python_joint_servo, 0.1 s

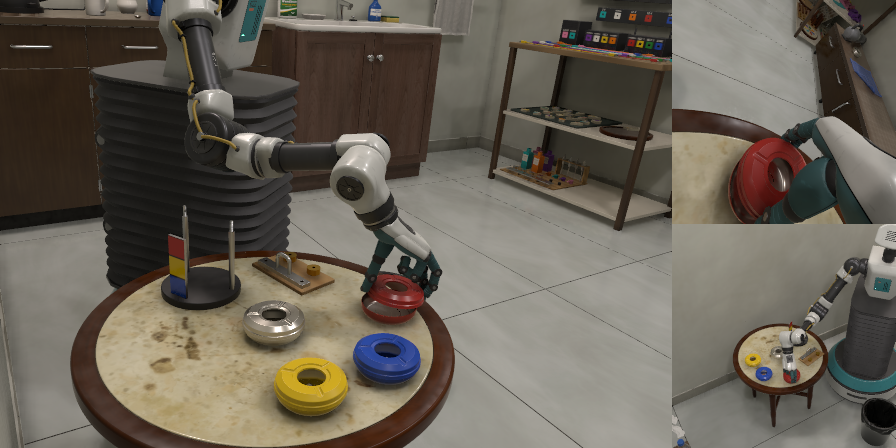R joints 39 27 77 43 -75 -36, 594 -377 558, -7 -4 -100, 87 49 -8, 92, tips 15 -7 125, 24 100 126, 6 100 126, -10 43 56, -22 42 51. Torso joints 138. Base. Camera 755 -1259 1030, -28 88 -38, 94 33 6
arm.servo_j([0.677, 0.463, 1.348, 0.755, -1.306, -0.626])
arm.gripper.move(0.092)
arm.move_thumb(0.015, -0.007, 0.125)
arm.move_index(0.024, 0.100, 0.126)
arm.move_middle(0.006, 0.100, 0.126)
arm.move_ring(-0.010, 0.043, 0.056)
arm.move_little(-0.022, 0.042, 0.051)
torso.move(0.138)
base.move(0.000, 0.000, 0.000)

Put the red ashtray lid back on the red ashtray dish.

arm.servo_j([0.668, 0.459, 1.327, 0.756, -1.280, -0.645])
arm.gripper.move(0.077)
arm.move_thumb(0.016, 0.013, 0.128)
arm.move_index(0.022, 0.089, 0.128)
arm.move_middle(0.006, 0.090, 0.126)
arm.move_ring(-0.011, 0.043, 0.056)
arm.move_little(-0.021, 0.042, 0.051)
